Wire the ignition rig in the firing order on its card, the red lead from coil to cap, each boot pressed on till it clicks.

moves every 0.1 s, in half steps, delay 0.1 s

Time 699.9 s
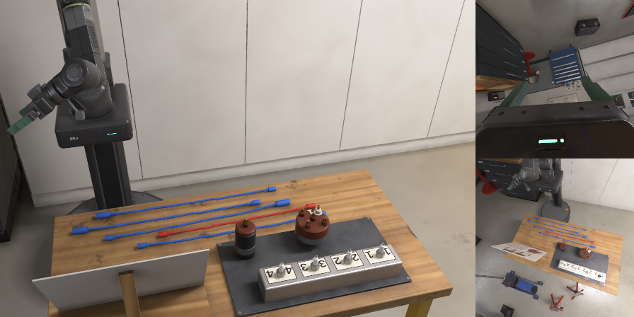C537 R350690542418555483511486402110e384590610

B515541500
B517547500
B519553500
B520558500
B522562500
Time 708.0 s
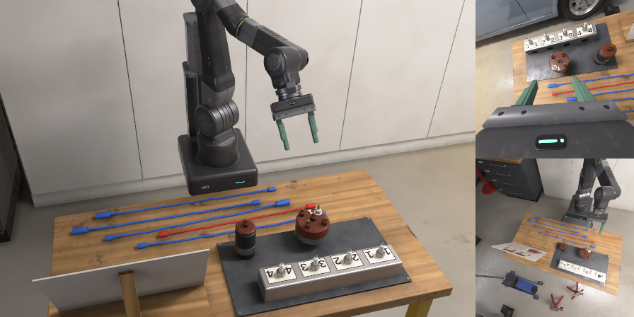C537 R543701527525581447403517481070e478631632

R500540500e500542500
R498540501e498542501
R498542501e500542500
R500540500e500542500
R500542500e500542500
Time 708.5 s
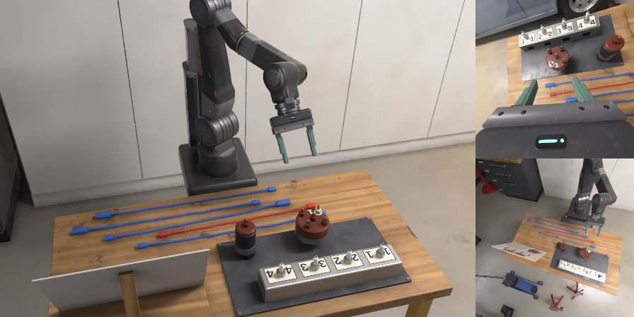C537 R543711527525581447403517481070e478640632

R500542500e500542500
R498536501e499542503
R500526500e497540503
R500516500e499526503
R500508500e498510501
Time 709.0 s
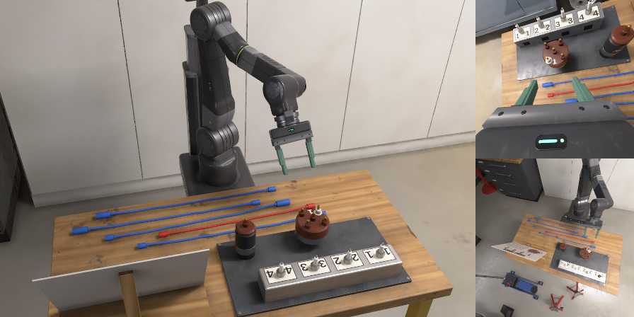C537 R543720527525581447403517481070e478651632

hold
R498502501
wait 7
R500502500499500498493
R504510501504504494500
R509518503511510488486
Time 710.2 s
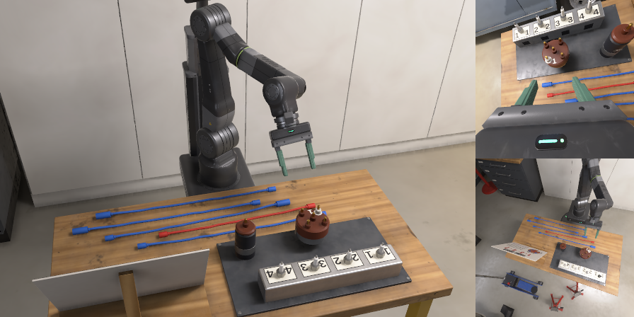C537 R543721527525581447403517481070e478653632

R515528506520522477500
R514532510529534467494
R513534515536540461500
R513532515538540460496
R513532515540542462500
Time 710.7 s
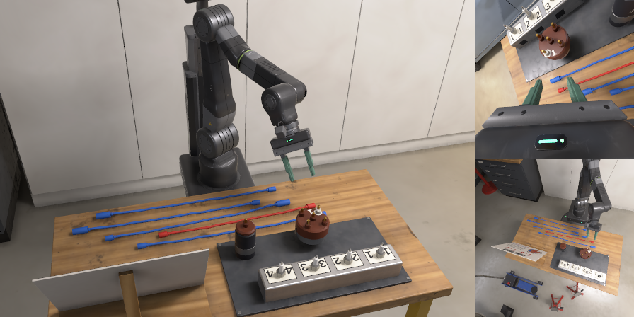C537 R546728529533584457409541510050e480652629

R513532515543542463500
R513530515543542465500
R513530515544540467500
R515530514544540467500
R514530510544542469500
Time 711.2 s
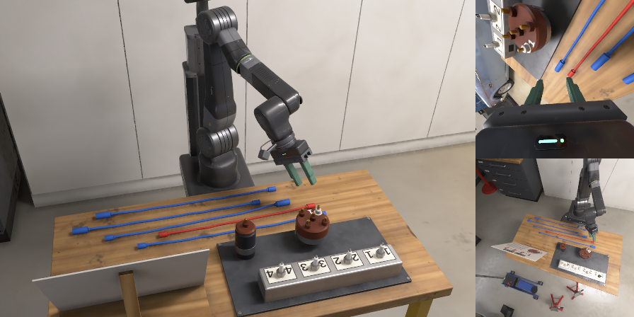C537 R550737533549583474440553560046e484653625

R513528506547542470500
R513526502547540470500
R513520494546540468500
R510516484546540468500
R510518474547538470500
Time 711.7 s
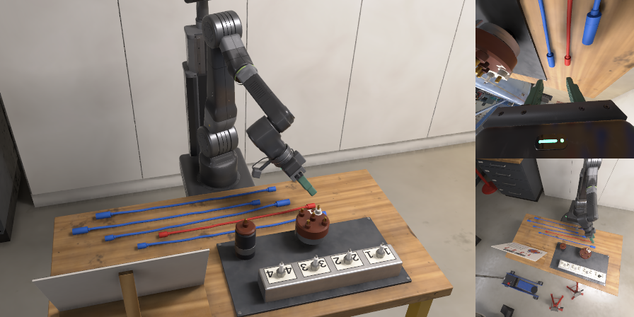C537 R554744534565575487484531594046e487653618

R511522469542532474500
R511528475528522482500
R510528486514510491500
R507520496
hold
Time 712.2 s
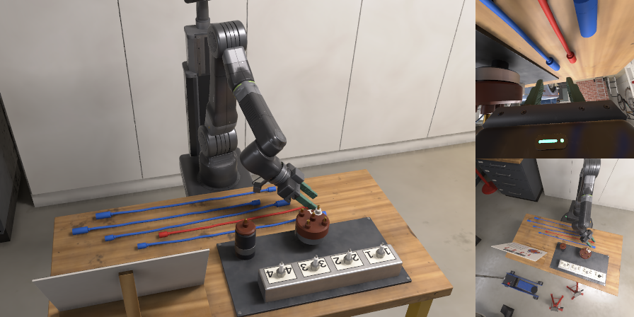C537 R557751527576564491512500599046e492656605

hold
R499498503
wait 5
R501498502
hold
hold
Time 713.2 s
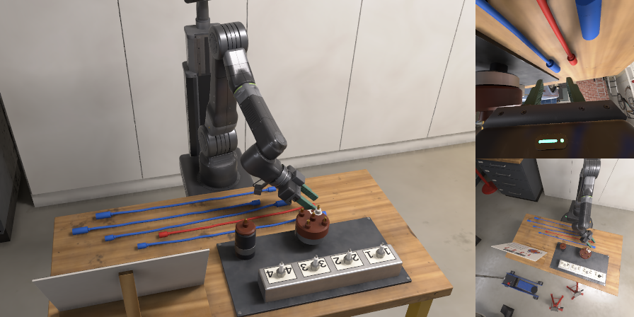C537 R558751527576564491511500599046e492656604

hold
R503510501500506500490
R506522500500510500500
R512534498500508500500
R514542498500508500500
R511538496
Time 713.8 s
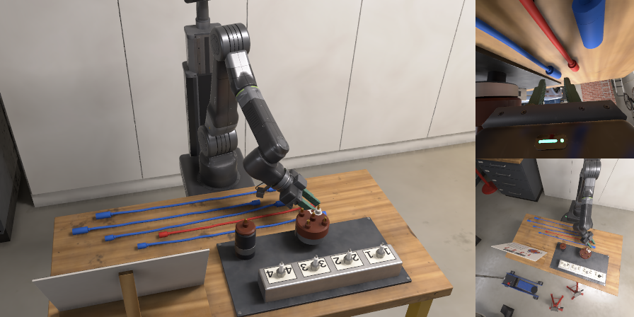C537 R560757527575564487517500599036e493656602

R508524499
R504510501
hold
R498500501
R498500501500500500464
hold
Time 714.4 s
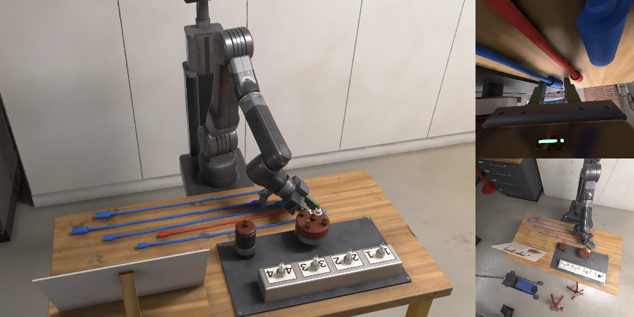C537 R561762526575564486519500598036e496658598

hold
hold
hold
hold
hold
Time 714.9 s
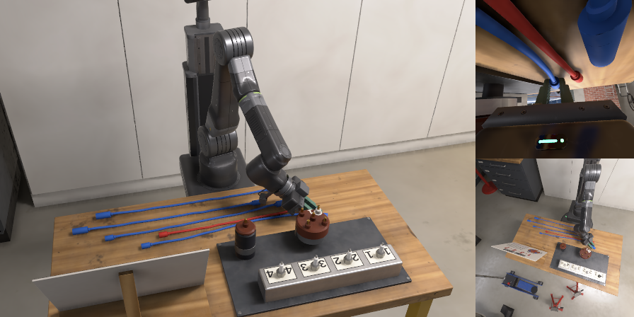C537 R561762526575564486519500598018e496658598

hold
R499480503
R498458501498498501500
R499434496485490507500
R499420492473480513500
R498420486464472520500
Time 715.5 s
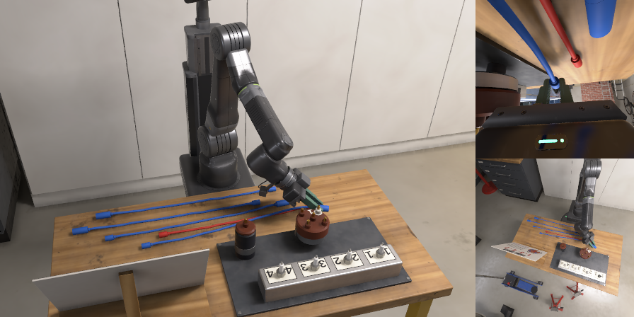C537 R561752526574566485513507599018e494656604

R496430480457468524500
R496440474456466525500
R496444470456464525500
R495450464456462527500
R493454460456462527500
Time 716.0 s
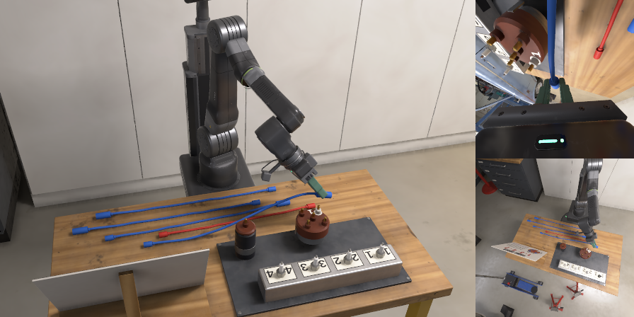C537 R560734519563575479477544587018e491654612

R493460454459462528500
R492466448459462528500
R488472443459462528500
R485476442459462530500
R486482437460462532500
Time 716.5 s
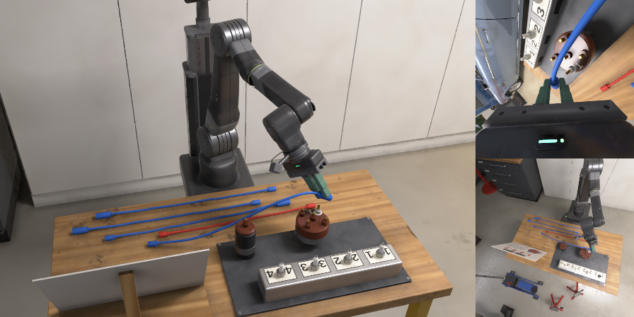C537 R557725504550581469434559546018e495656606

R485486435460462532500
R483492434462462531500
R480492433462464533500
R480494433463464535500
R478498433463464535500
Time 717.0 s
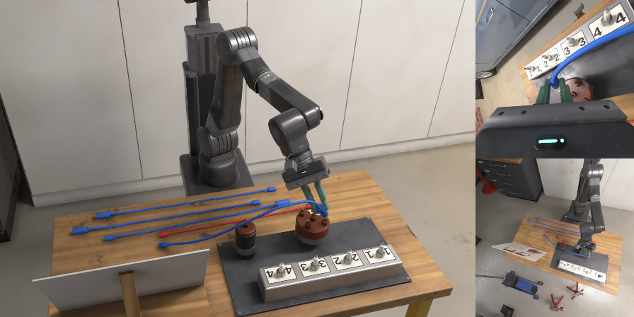C537 R553723487539581457411545503018e498658599

R478500432466464536500
R480502431466466536500
R485510433469470535500
R489516440474474530500
R494520456483484520500
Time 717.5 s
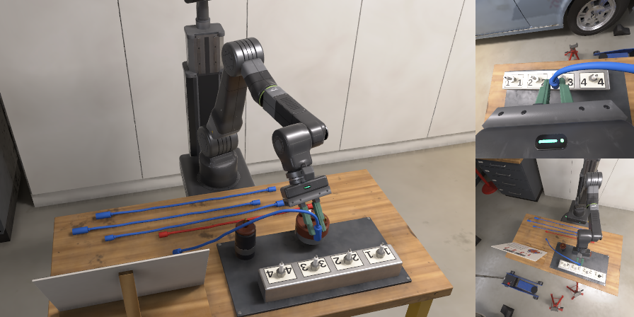C537 R549724469528578444407509465018e503662589

R498520473490492509500
R501512489
R499504498
hold
hold
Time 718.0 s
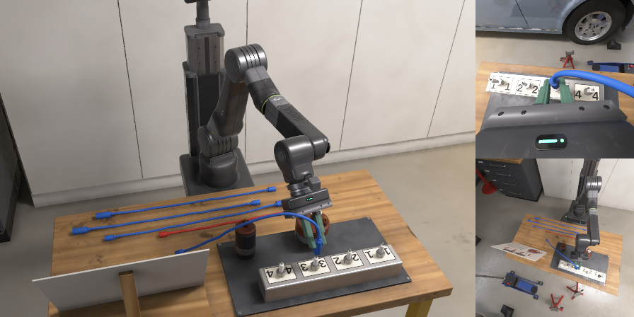C537 R548728463527576441409501459018e505665584

hold
hold
hold
hold
hold
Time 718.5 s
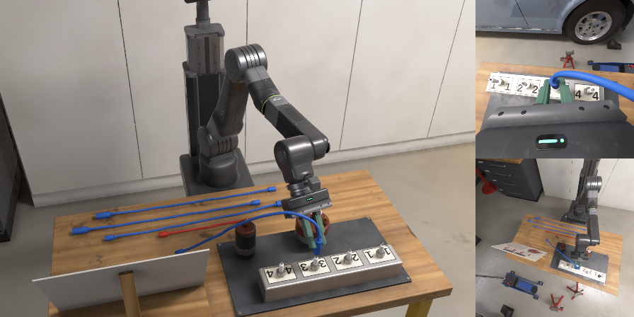C537 R548728463527576441409501459018e505665584

hold
hold
hold
hold
hold
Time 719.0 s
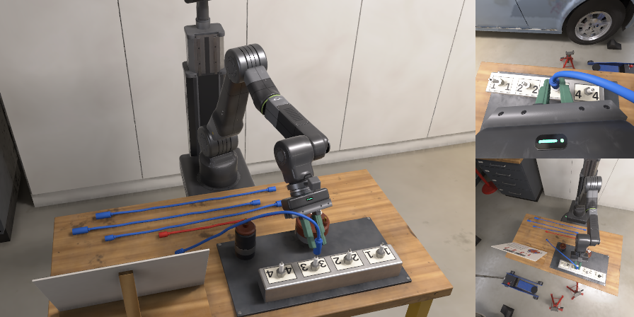C537 R548728463527576441409501459018e505665584

hold
hold
hold
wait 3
R498504501
R498510501501500502500
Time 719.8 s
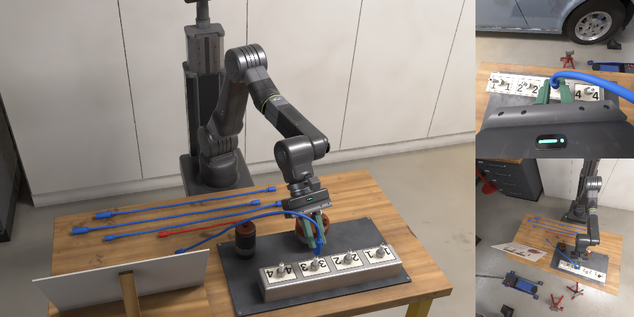C537 R548728463527576441409501459018e505665584

R498516501
R499522503
R499526503
R499530503
R499532503
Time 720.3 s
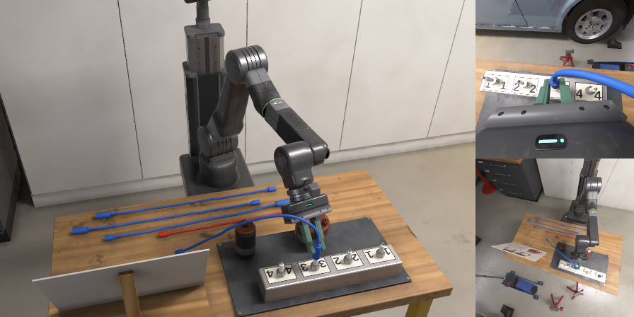C537 R548734463526577441409500459018e506666583

R498534501
R498536501
R498534501
R498530501
hold
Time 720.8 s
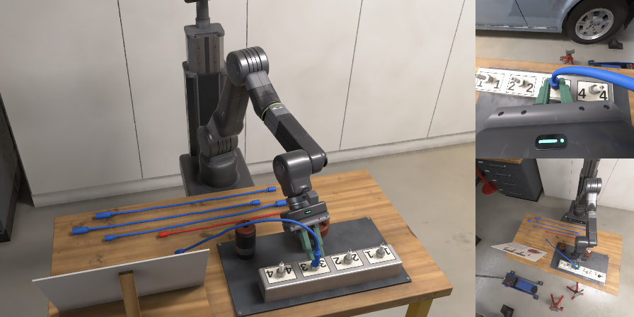C537 R548739463527575440409500459018e506666582

R499514503
R499506503
R499504503
hold
hold
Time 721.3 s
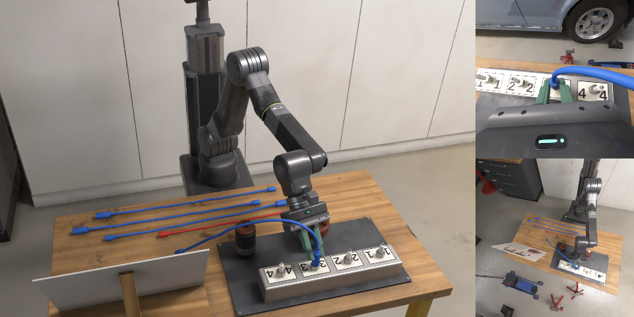C537 R548739463527576441409500460018e506666582

hold
hold
R499498503500500500500
hold
hold
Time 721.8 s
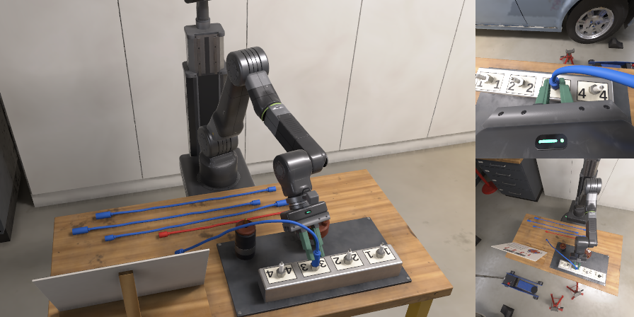C537 R548739463527576441409500459018e506666582

hold
R499498503500500500511
hold
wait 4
R497496503
R494486513503500501500
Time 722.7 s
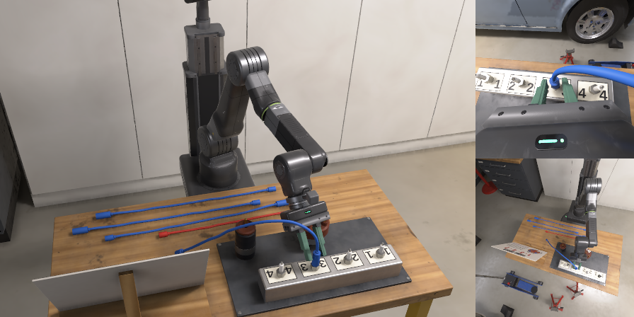C537 R548739463527576441409500459029e506666582

R484472528501500504500
R469454548498502507500
R453448562497504511500
R436456569497504522500
R424472569497504530500
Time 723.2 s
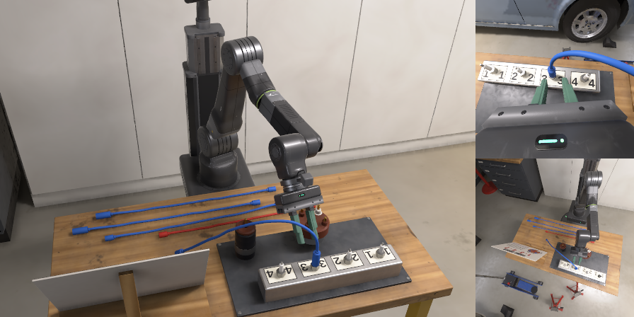C537 R542730472522577440408495461029e501661592

R414482566496506533500
R408486559498506534504
R402490555500504534500
R398498548502504533512
R393506541504504532500
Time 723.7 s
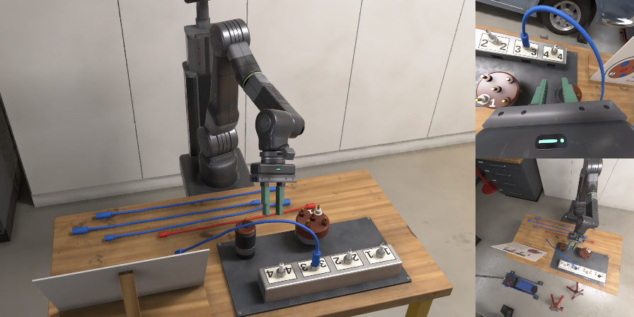C537 R516725490494578438413466465029e490654611

R393514533506504532520
R393524526506504532500
R393534520506504532507
R395540513505504530500
R398544510505504530500
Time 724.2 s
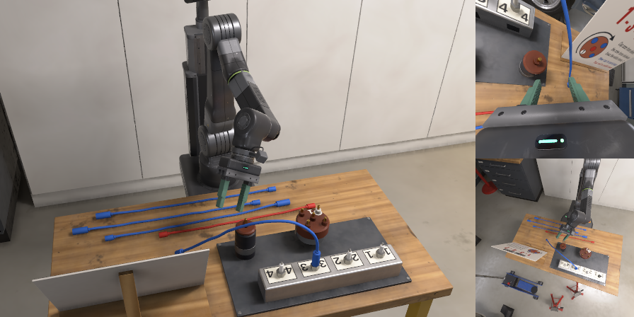C537 R491730498473577442423446465056e487653615

R403548504507504527500
R418548499506502523500
R444538495503502516500
R469524495501502508500
R487510498
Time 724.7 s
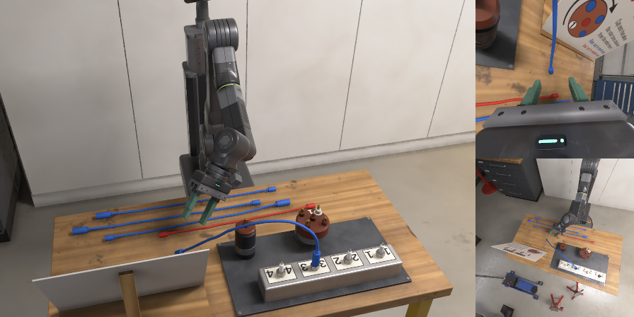C537 R468742498455571446436432464056e486655608

hold
R500498500
hold
hold
hold
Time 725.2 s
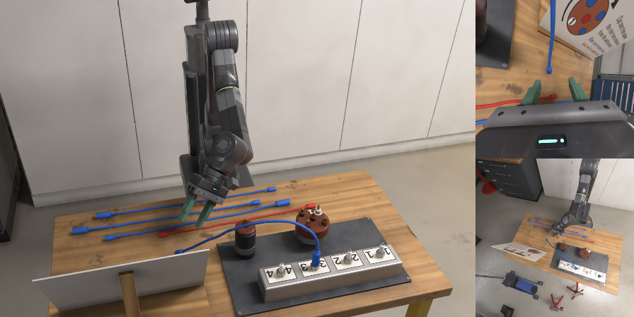C537 R466743498454571446436432464056e486655606

hold
R492508496506498500475
R486520488516496497500
R478530484530494495500
R475532483543492490500
R475536483551488488500
R479538482554486485500
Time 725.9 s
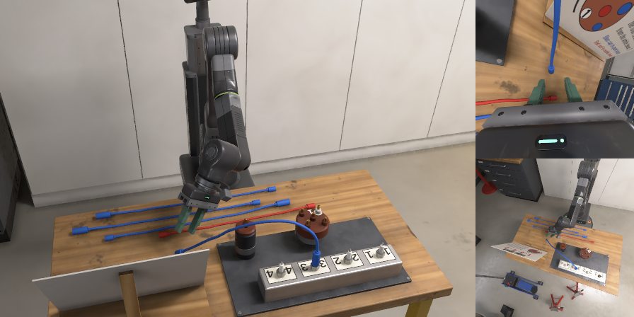C537 R462749494459582461436443448030e486657598

R486540482546488485500
R491542480534492489500
R497536484519496494500
R500528487
R503512495
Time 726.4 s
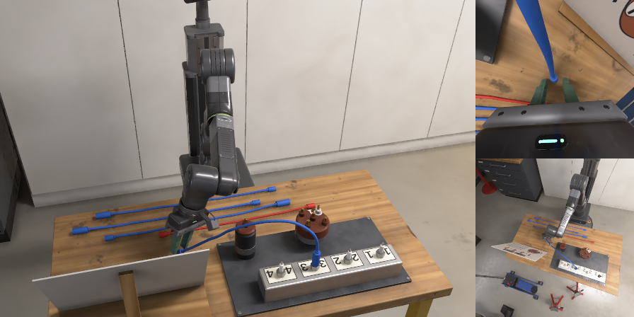C537 R459760489472595490437474427031e485666577

R502504499
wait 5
R501498502500500500469
hold
hold
hold
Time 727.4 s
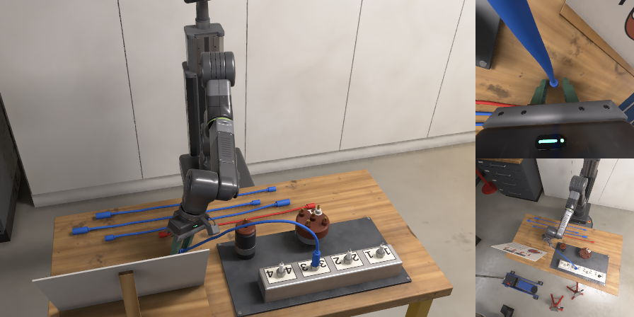C537 R459762488472595490437474427031e485666576

hold
hold
R501490502
R501472502
R515452508496500499500
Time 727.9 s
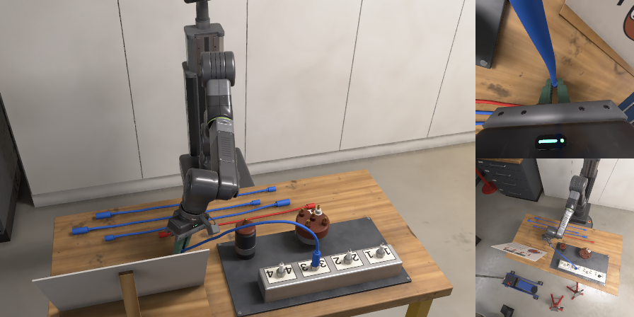C537 R459760488472595490437474427010e485666577

R537434517486500496500
R559430527476502491500
R576438534472502486500
R588448537472502484500
R594452537473504481500
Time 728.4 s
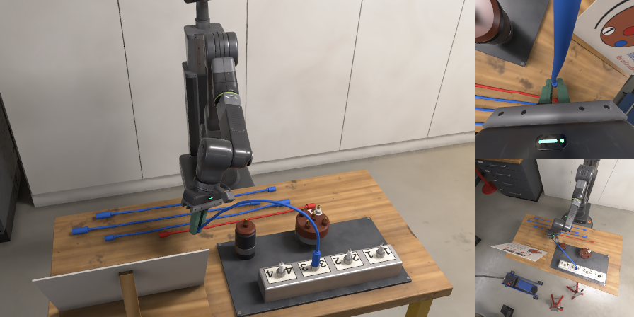C537 R473744494478594473434466434010e487659593

R596456536477502480500
R599458533480502477500
R605460527483502474500
R609464519487502473500
R611470512489500474500
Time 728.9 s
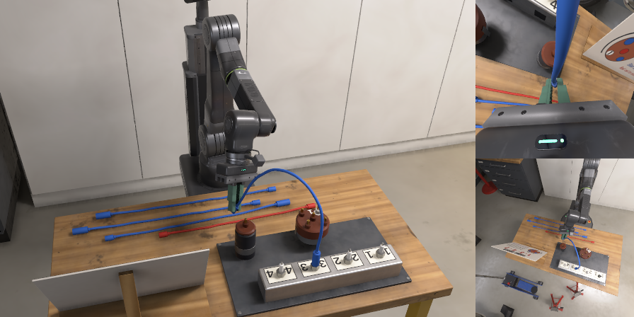C537 R503732502498589455424469443010e487653615

R614474503491500473500
R616478496493500473500
R619482491495500472500
R618486487497498472500
R617490485499498471500
